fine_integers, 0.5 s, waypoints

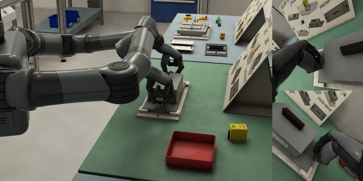R 562 54 55, 0 0 -100, 96 -27 0, 17, tips 17 28 123, 25 62 124, 6 61 124, -14 43 56. L 664 276 56, 0 0 -100, -100 0 0, 17, tips 17 -30 124, 25 -63 124, 6 -64 124, -13 -40 67. Base. Camera 237 -1214 666, 17 90 -40, 98 -19 -1
56171,5421,5526,25016,18989,81,1735,1661,2781,12287,2489,6212,12420,560,6120,12355,-1355,4272,5610,66378,27571,5593,22233,-22172,-37,1660,1674,-3015,12381,2495,-6293,12449,560,-6358,12445,-1308,-3994,6662,0,0,0

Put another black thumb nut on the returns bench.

56120,5409,6775,25017,18988,76,85,1825,4634,11719,2387,5090,12068,560,5405,12033,-1338,4218,5659,66369,27576,6904,22235,-22176,-38,1622,1658,-3003,12413,2447,-6317,12453,560,-6339,12431,-1356,-3990,6675,4,0,-2
